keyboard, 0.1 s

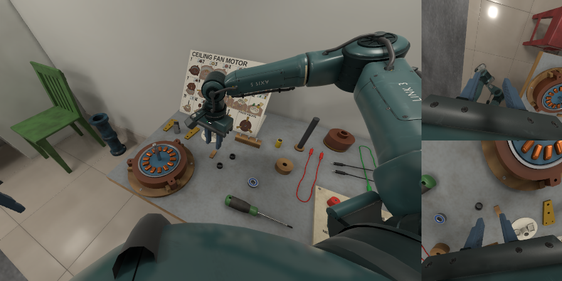R 10 404 383, -1 100 0, -80 0 61, 32. L -406 323 102, 0 100 1, 45 -1 89, 46. Base. Head -18 46. Camera 505, 0 72 70, 100 0 0

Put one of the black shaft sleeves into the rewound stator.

R> d19 f10 w3 e1
